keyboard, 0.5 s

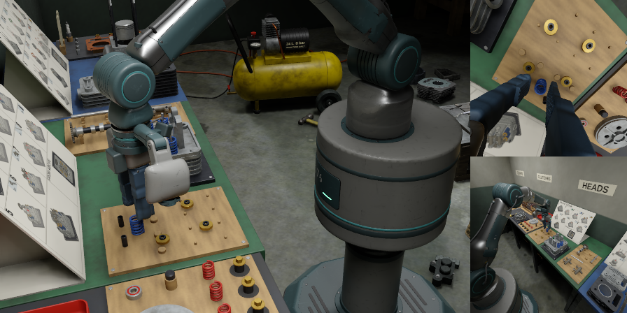R -185 581 805, 0 100 0, 59 0 -81, 32. Base. Camera 635, -2 51 86, 100 4 0

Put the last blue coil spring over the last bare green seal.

> a1 f26 w1
